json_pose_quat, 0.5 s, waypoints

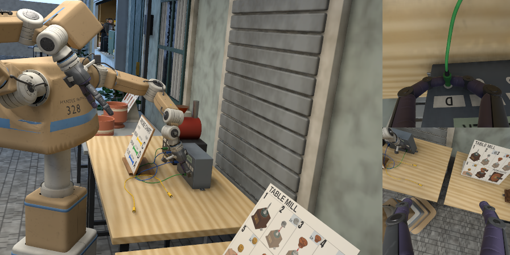R 288 -262 468, 48 35 -81, 67 -74 7, 126, tips 0 -74 146, 0 74 147. L 461 369 55, 38 21 -90, -48 88 0, 7, tips 0 14 129, 0 -9 130. Base. Camera 760 -1346 710, -17 96 -23, 98 20 9
{"right": {"position": [0.288, -0.262, 0.468], "rotation": [0.080, -0.883, -0.350, -0.301], "gripper": 0.126, "thumb": [0.000, -0.074, 0.146], "index": [0.000, 0.074, 0.147]}, "left": {"position": [0.461, 0.369, 0.055], "rotation": [0.217, -0.240, 0.945, 0.056], "gripper": 0.007, "thumb": [0.000, 0.014, 0.129], "index": [0.000, -0.009, 0.130]}, "base": [0.000, 0.000, 0.000]}

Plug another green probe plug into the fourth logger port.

{"right": {"position": [0.289, -0.261, 0.468]}, "left": {"position": [0.469, 0.373, 0.056], "rotation": [0.220, -0.242, 0.943, 0.055], "gripper": 0.000, "thumb": [0.000, -0.002, 0.119], "index": [0.000, 0.015, 0.112]}}
